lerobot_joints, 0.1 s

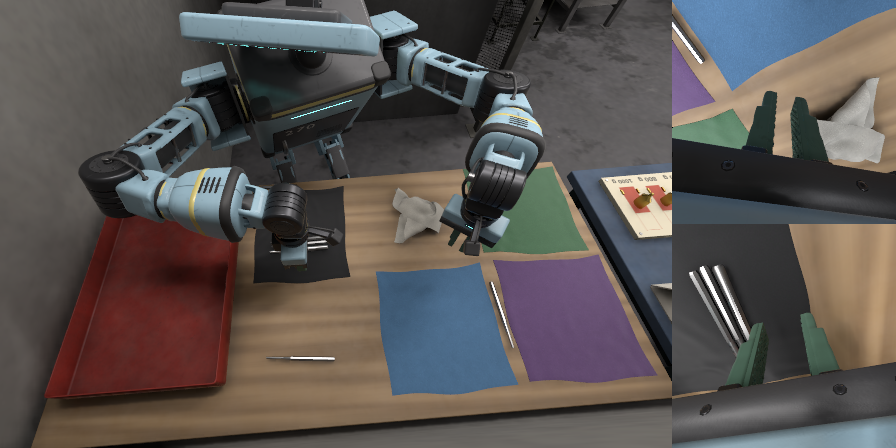R joints 144 40 -104 105 -74 86 -7, 500 -182 929, 0 0 -100, 94 -34 0, 32. L joints 132 23 -86 70 -85 100 -9, 617 150 959, 1 -1 -100, -84 -54 0, 15. Torso joints 325. Base. Camera 819 -199 1597, -48 16 -86, 38 92 -4
{"right_j1.pos": 144.0, "right_j2.pos": 39.9, "right_j3.pos": -103.9, "right_j4.pos": 105.4, "right_j5.pos": -73.9, "right_j6.pos": 85.9, "right_j7.pos": -7.3, "right_grip.pos": 29, "left_j1.pos": 131.6, "left_j2.pos": 23.2, "left_j3.pos": -85.6, "left_j4.pos": 70.3, "left_j5.pos": -84.8, "left_j6.pos": 99.8, "left_j7.pos": -9.4, "left_grip.pos": 14, "t1.pos": 325.0, "forward.pos": 0.0, "left.pos": 0.0, "turn_left.pos": 0.0}

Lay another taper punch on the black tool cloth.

{"right_j1.pos": 143.0, "right_j2.pos": 37.1, "right_j3.pos": -105.3, "right_j4.pos": 94.3, "right_j5.pos": -74.3, "right_j6.pos": 86.3, "right_j7.pos": -14.8, "right_grip.pos": 29, "left_j1.pos": 131.6, "left_j2.pos": 23.2, "left_j3.pos": -85.6, "left_j4.pos": 70.4, "left_j5.pos": -84.8, "left_j6.pos": 99.8, "left_j7.pos": -9.4, "left_grip.pos": 14, "t1.pos": 325.0, "forward.pos": 0.0, "left.pos": 0.0, "turn_left.pos": 0.0}
